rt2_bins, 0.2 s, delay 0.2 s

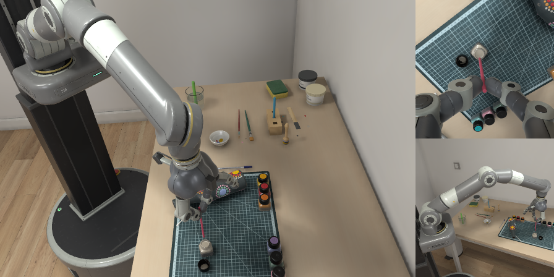R 778 -24 186, -2 7 -100, -14 99 8, 1, tips 0 -14 176, 30 106 171, 0 10 178, -30 106 171. Camera 1246 -362 893, -59 49 -65, 70 71 -9

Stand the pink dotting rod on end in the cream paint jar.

0 128 128 128 128 128 128 255 128 128 128 128 128 128 128 128 128 128 128 128
